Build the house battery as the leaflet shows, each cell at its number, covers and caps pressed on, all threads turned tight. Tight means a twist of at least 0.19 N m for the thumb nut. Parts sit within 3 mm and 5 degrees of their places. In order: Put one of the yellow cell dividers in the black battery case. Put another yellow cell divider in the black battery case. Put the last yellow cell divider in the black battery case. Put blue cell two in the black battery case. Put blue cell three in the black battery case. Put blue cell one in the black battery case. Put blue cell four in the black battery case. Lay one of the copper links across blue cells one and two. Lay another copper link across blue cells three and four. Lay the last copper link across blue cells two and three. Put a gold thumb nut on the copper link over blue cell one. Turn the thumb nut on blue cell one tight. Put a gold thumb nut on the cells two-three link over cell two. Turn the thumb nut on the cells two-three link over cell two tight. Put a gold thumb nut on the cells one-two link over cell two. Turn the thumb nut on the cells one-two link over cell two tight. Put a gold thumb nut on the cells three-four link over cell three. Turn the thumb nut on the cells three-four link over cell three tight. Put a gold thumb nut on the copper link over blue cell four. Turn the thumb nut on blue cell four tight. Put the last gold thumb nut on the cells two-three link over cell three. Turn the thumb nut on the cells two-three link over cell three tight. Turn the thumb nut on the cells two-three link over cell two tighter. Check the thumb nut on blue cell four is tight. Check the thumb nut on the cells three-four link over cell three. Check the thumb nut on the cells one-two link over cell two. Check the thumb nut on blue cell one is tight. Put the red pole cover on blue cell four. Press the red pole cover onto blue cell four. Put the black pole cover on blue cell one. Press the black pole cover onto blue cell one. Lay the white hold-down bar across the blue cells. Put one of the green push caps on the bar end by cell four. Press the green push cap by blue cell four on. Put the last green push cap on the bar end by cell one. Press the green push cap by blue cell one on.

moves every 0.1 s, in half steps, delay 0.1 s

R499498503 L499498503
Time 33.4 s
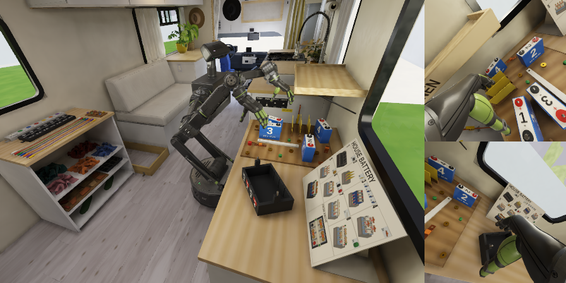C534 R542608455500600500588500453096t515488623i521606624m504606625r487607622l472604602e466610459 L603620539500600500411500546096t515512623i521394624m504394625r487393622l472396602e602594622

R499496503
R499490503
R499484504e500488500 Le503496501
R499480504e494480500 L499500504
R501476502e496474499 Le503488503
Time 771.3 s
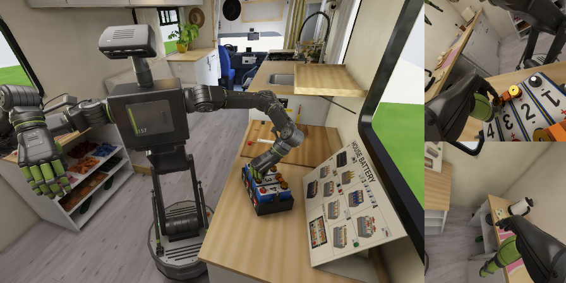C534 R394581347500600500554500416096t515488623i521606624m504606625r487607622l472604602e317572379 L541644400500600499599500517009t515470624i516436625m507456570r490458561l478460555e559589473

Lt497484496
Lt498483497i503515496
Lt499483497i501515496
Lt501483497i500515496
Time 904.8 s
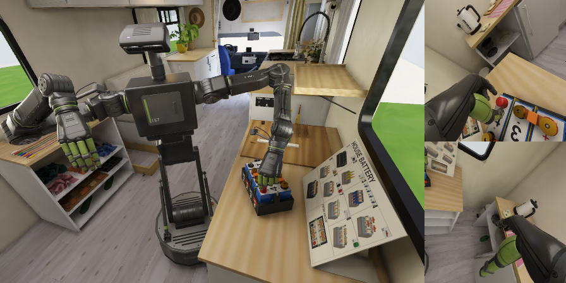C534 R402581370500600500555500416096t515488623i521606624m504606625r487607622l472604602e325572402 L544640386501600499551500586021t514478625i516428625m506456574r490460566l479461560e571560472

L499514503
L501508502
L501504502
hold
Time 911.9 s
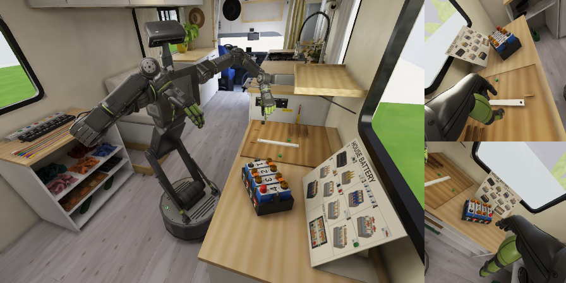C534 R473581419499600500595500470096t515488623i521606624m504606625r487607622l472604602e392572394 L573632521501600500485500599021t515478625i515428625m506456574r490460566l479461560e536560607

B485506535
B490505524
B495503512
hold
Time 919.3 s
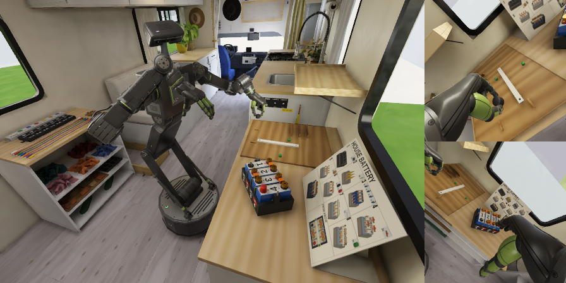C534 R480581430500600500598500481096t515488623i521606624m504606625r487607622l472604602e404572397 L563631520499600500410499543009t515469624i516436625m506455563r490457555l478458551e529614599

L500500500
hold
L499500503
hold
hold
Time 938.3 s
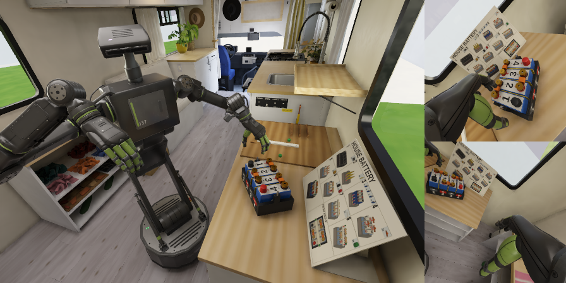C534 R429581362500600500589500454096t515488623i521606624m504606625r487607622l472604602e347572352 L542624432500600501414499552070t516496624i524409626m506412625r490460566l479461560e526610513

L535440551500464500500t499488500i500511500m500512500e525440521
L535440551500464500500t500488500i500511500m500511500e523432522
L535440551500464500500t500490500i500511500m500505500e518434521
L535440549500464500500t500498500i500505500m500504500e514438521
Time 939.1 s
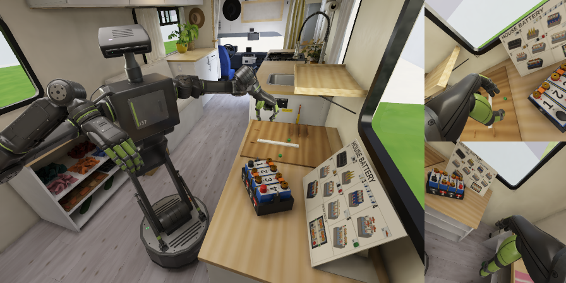C534 R430581362500600500589500454096t515488623i521606624m504606625r487607622l472604602e347572352 L557600452499600501400499502037t515480624i524428626m506428625r490460566l479461560e533587521

L532454548500466500500t500499500i500499500m501500500l501500500
L532476548499466498500i500499500m500499500
L535506549499464498500
L535538549500464500500
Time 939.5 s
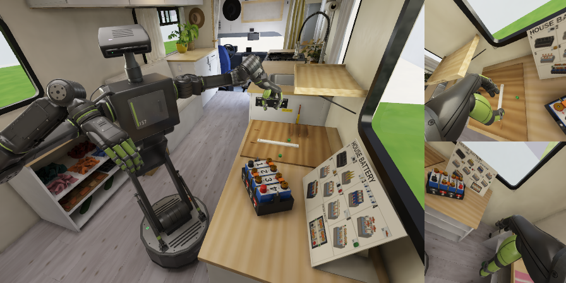C534 R429581362500600500589500454096t515488623i521606624m504606625r487607622l472604602e347572352 L566594464500600500404500473036t515479624i524428626m506428625r490460566l479461560e531574528

L534566547502466499500
L534582547502466499500
L532584548500466500500e490498525
L532584548499464498500e492496520
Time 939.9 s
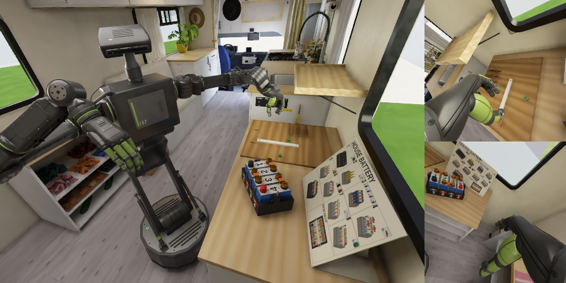C534 R430581362500600500589500454096t515488623i521606624m504606625r487607622l472604602e347572352 L573608473499600501413500451036t515479624i524428626m506427625r490460566l479461560e529576532

L532582548499464498500
L532584546500466500500
L532584546500466500500
L532586546499466498500
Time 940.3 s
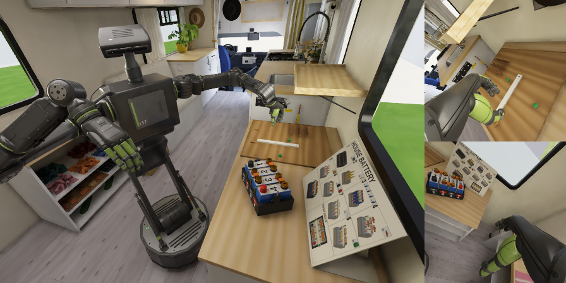C534 R430581362500600500589500454096t515488623i521606624m504606625r487607622l472604602e347572352 L582630485500600501431500428036t515479624i524428626m506427625r490460566l479461560e528577535

L532586548501466497500
L532584548500466500500
L532582546500466500500
L530574540499470498500
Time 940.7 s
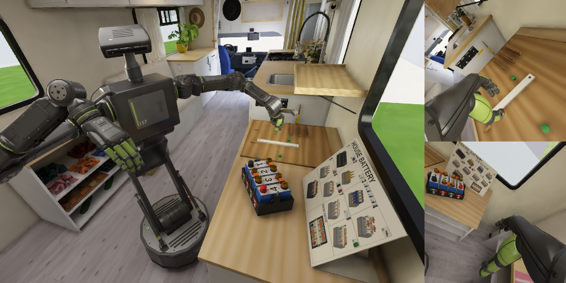C534 R430581363500600500589500454096t515488623i521606624m504606625r487607622l472604602e347572352 L589649496499600501452500412036t515479624i524428626m506427625r490460566l479461560e529582531

L523560534499476498500
L513538523502484499500
L503514509502492499500
hold
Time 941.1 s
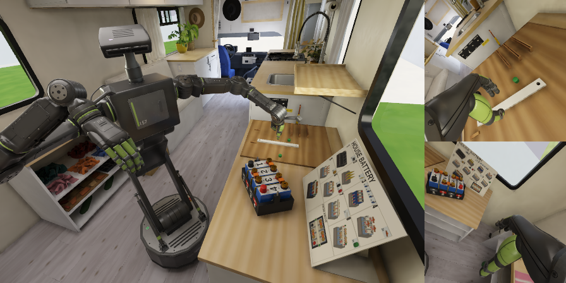C534 R430581363500600500589500454096t515488623i521606624m504606625r487607622l472604602e347572352 L593659501500600501464501407036t515479624i524428626m506427625r490460566l479461560e531586527

hold
L497496499
hold
L497516499
L498544501498500501500
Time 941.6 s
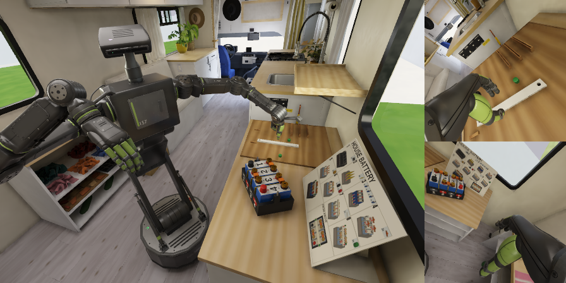C534 R430581363500600500589500454096t515488623i521606624m504606625r487607622l472604602e347572352 L593660501500600501464501407036t515479624i524428626m506427625r490460566l479461560e531586527

L497552503
L497544503
L497528499e500508489
L498514501e503502490
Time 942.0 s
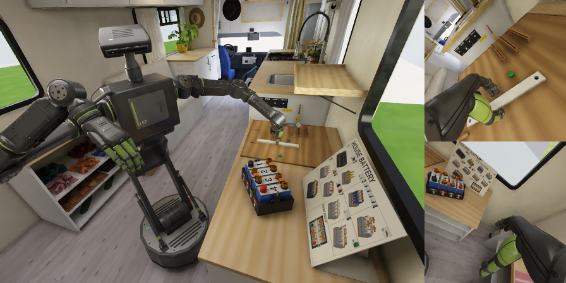C534 R430581363500600500589500454096t515488623i521606624m504606625r487607622l472604602e347572352 L593670501499600501464500407036t515479624i524428626m506427625r490460566l479461560e531590524

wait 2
L497498499
hold
Lt500499500i500501500m500501500
L498498501t500495500i500505500m500504500
hold
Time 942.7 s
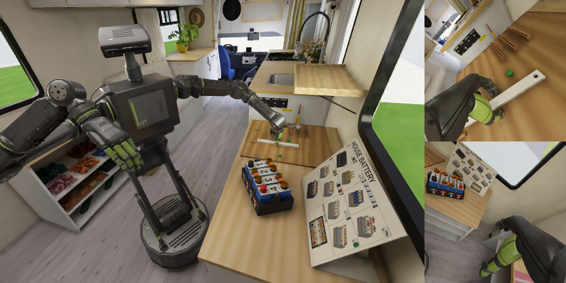C534 R430581362500600500589500454096t515488623i521606624m504606625r487607622l472604602e347572352 L593671501500600501464501407036t515478624i524428626m506428625r490460566l479461560e531590523

Lt500495500i500506500m500504500
Lt500496500i500506500m500504500
Lt500496500i500506500m500504500
Lt500496500i500506500m500504500
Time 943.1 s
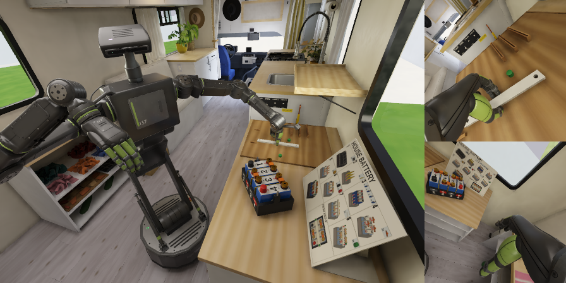C534 R430581362500600500589500454096t515488623i521606624m504606625r487607622l472604602e347572352 L593671501500600501464501407024t515472624i524434626m506433625r490460566l479461560e531590524

Lt500501500i500502499m500504500
Lt500499500i500503499m501500500
Lt501490497i499506498m500503498r500500499l500500499
Lt502481495i499509498m500506498r500500497l500500497
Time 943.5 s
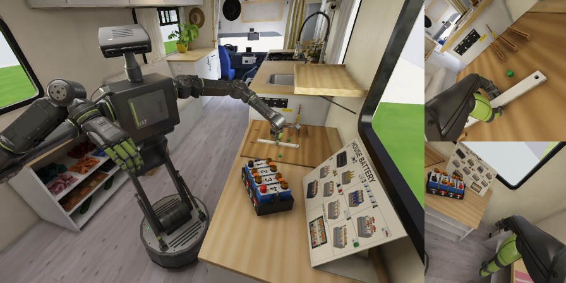C534 R430581362500600500589500454096t515488623i521606624m504606625r487607622l472604602e347572352 L593671501500600501464501407022t515473625i524436626m507436625r490460566l479461560e531590523

Lt502477492i498512496m499509496
Lt502478493r500500497l501500497
Li498512496m499509496r500500497l501499497
hold
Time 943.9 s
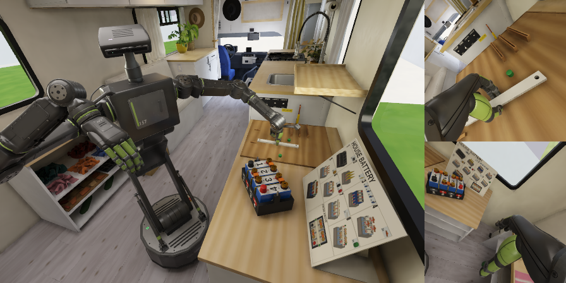C534 R430581362500600500589500454096t515488623i521606624m504606625r487607622l472604602e347572352 L593671501500600501464501407019t515470624i524437625m506436625r490460563l479461557e531590523

Lr500500497l500500498
Lr500499497l500500498
hold
L497480497499502498500
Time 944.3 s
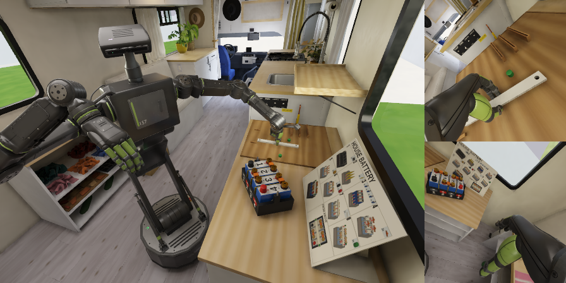C534 R430581362500600500589500454096t515488623i521606624m504606625r487607622l472604602e347572352 L593671501500600501464501407019t515470624i524437625m506436625r490460559l479460553e531590524

L495454493499504498500r500499498l500499499
L494436470500512500500
L486432439500524500500
L482438415500532500500t503478493r499499499l500499499
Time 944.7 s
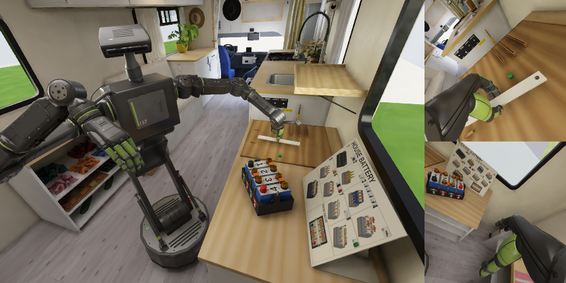C534 R430581363500600500589500454096t515488623i521606624m504606625r487607622l472604602e347572352 L592660494500600500455500411019t514470624i524437625m506436625r491459557l479459552e531586526

L481444407500536500500
L480448405500538500500
L481448407500536500500
L481448407500536500500e514492461
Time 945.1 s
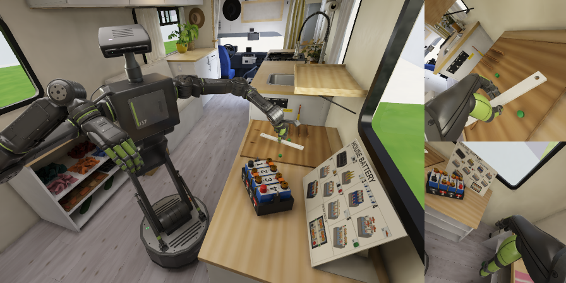C534 R430581362500600500589500454096t515488623i521606624m504606625r487607622l472604602e347572352 L588648473500600501432501427019t515470624i524437625m506436625r490458556l478458551e533585521

L480448405500538500500
L480448405500538500500
L481448407500536500500
L482454415500532500500
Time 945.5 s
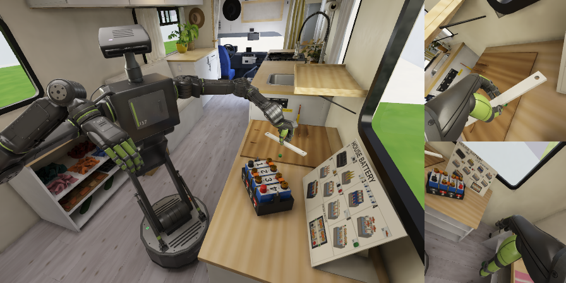C534 R430581362500600500589500454096t515488623i521606624m504606625r487607622l472604602e347572352 L585639455500600501416501445019t515470624i524437625m506436625r490458556l478458551e535584514

L485460429500528500500
L490472455498518501500
hold
L497496499
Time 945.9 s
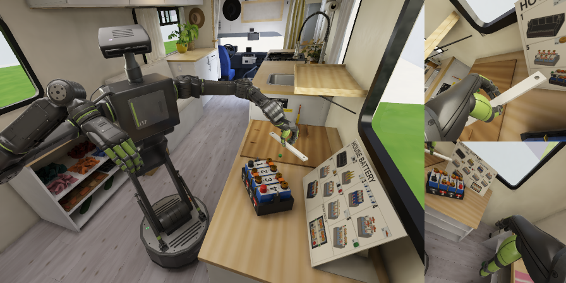C534 R430581362500600500589500454096t515488623i521606624m504606625r487607622l472604602e347572352 L583632442500600501408500461019t515470624i524437625m506436625r490458556l478458551e536583506

L499498503
hold
B497498494
B491493480
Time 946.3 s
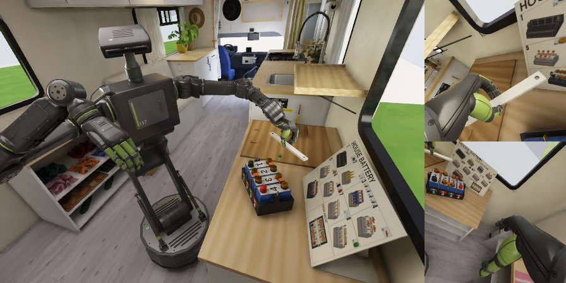C534 R429581362500600500588500453096t515488623i521606624m504606625r487607622l472604602e346572353 L582633441500600501408500461019t515470624i524437625m506436625r490458556l478458551e536583505

B483486462
B476481448
B473479441
B473480442
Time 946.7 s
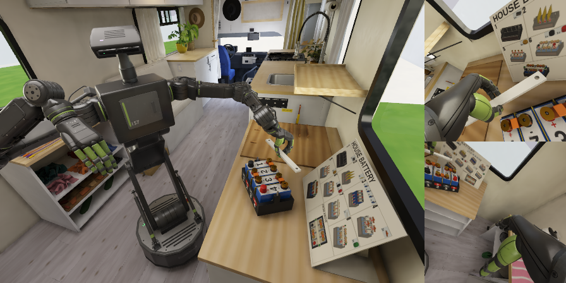C534 R401581364500600500581500441096t515488623i521606624m504606625r487607622l472604602e317572367 L564632419500600500403500475019t515470624i524437625m506436625r490458556l478458551e529583490

B478483452
B486489468
B494496487
hold
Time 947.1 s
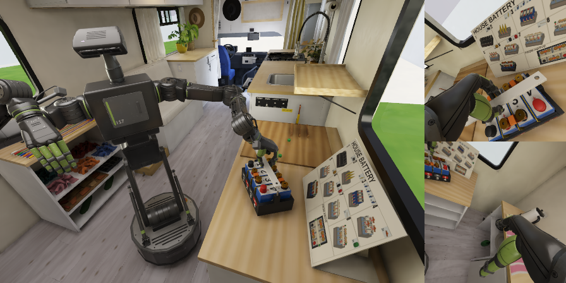C534 R381581367500600500574499433096t515488623i521606624m504606625r487607622l472604602e300572377 L549631406500600501401501485019t515470624i524437625m506436625r490458556l478458551e522583479

L508504499500502500500
hold
hold
hold
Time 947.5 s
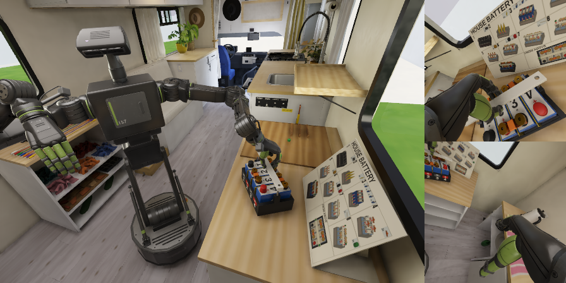C534 R384581367500600500574500433096t515488623i521606624m504606625r487607622l472604602e300572378 L551633406500600501401500485019t515470624i524437625m506436625r490458556l478458551e522583480

hold
hold
Lt504478493r500499499
hold
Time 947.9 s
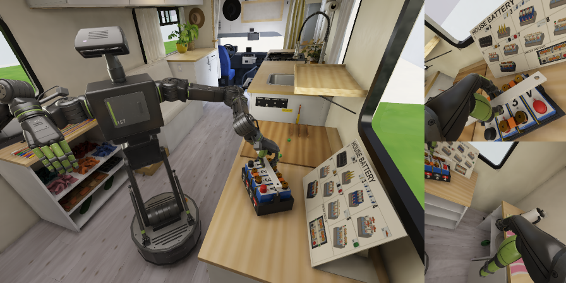C534 R383581367500600500574500433096t515488623i521606624m504606625r487607622l472604602e300572378 L551632406500600501401500485019t515470624i524437625m506436625r490458556l478458551e522583480

L499502503
L500522506499496503500
L501542508497494503500
L500534506497494503500
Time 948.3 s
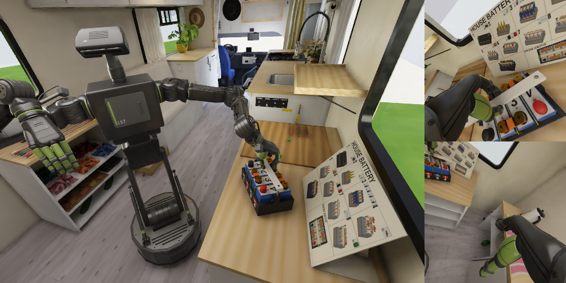C534 R383581367500600500574500433096t515488623i521606624m504606625r487607622l472604602e300572378 L551636407499600500401499483019t515470624i524437625m506436625r490457556l478458551e522584480

hold
L498498501500500500500
hold
hold
L497496503500502500500
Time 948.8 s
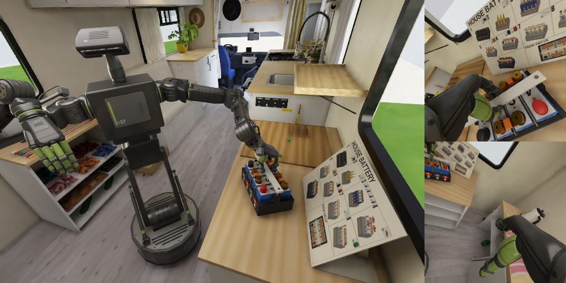C534 R383581367500600500574500433096t515488623i521606624m504606625r487607622l472604602e300572378 L551639407498600499402498482019t515470624i524437625m506436625r490457556l478458551e521586480

L497498503499504498500
L497500503497504499500
L498502501
L498504501
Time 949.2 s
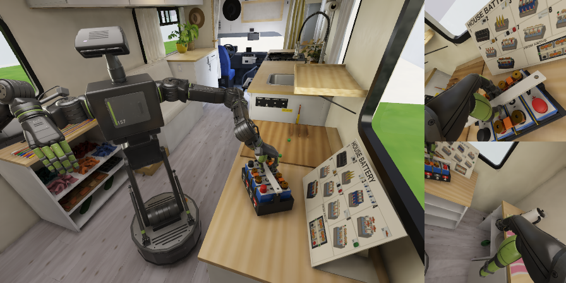C534 R383581367500600500574500433096t515488623i521606624m504606625r487607622l472604602e300572378 L551640407499600499401499484019t515470624i524437625m506436625r490457556l478458551e522586481

L498506501
L499508503
L499508503
L499508503
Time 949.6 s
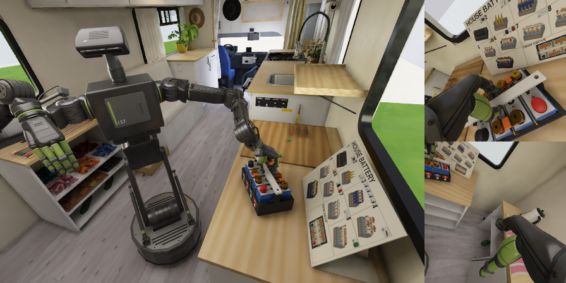C534 R383581367500600500574500433096t515488623i521606624m504606625r487607622l472604602e300572378 L551641407499600498401498484019t515470624i524437625m506436625r490457556l478458551e522586481

L498506501
L498502501
hold
hold
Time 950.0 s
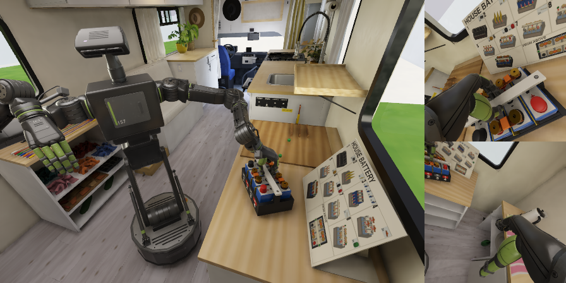C534 R383581367500600500574500433096t515488623i521606624m504606625r487607622l472604602e300572378 L551643407499600498401498484019t515470624i524437625m506436624r490457556l478458551e521587481

Lt502483495i499509498m500506498
Lt500494498i500503499m500502499
Lt500501500i500499500m500499500
Lt500503500i500497500m500497500
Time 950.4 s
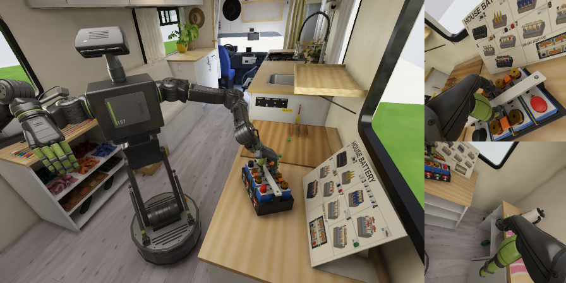C534 R383581367500600500574500433096t515488623i521606624m504606625r487607622l472604602e300572378 L551643407499600498401498484020t515471624i524436626m506436625r490457556l478458551e521587481

Lt500504500i500496500m500496500
hold
Li500497500m500499500r500501502l500501501
Lr500502506l501502505
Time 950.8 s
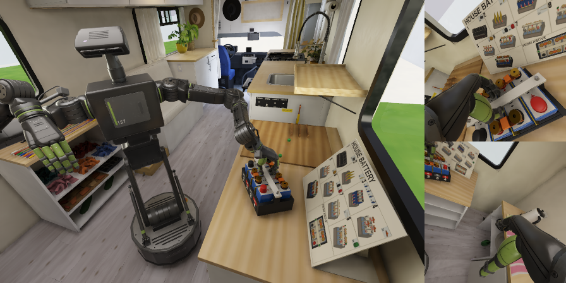C534 R383581367500600500574500433096t515488623i521606624m504606625r487607622l472604602e300572378 L551643407499600498401498484028t515475624i524432626m506432625r490457556l478458551e521587481

Lm500500501r500501504l500501504
L499496503r500502504l500501503
L499494503m500499500r500501505l500500502
L498492501
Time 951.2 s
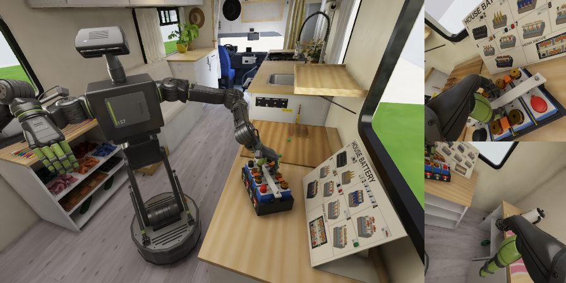C534 R383581367500600500574500433096t515488623i521606624m504606625r487607622l472604602e300572378 L551643407499600498401498484029t515475624i524431626m506432626r490460561l478460555e521587481

L498488501l501500502
L498478501r500500502
L499468503l500500502
L499456503
